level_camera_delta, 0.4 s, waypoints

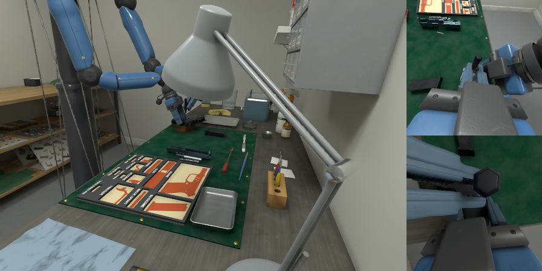R -94 320 1088, 43 89 -13, -30 0 -95, 55. L -67 246 1074, -39 64 -67, -86 0 51, 12. Base. Camera 374, 2 34 94, 100 -5 0

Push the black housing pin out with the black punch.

R500500500500500500490 L501509500499499500488 B500500500
